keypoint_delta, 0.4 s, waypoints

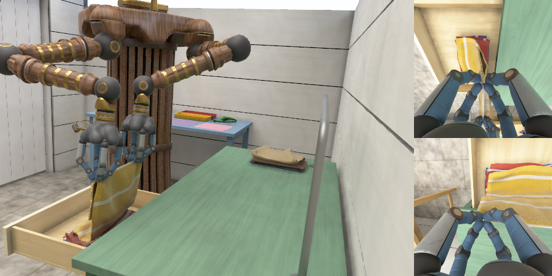R -327 378 1006, -6 99 -16, 90 12 42, 9, tips 0 -16 176, 15 -1 176, -1 13 175, -10 0 174. L -252 377 1218, -6 98 -16, 90 12 42, 13, tips 0 17 175, 16 -1 175, 0 -16 175, -15 1 174. Base. Camera 1343, 2 22 98, 100 -7 0

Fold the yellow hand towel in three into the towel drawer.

R516524495508500503492498496t500504497i492502496m501492496r505500497 L517525495488497495511501506t500497499i493501496m500507496r506499497 B500500500
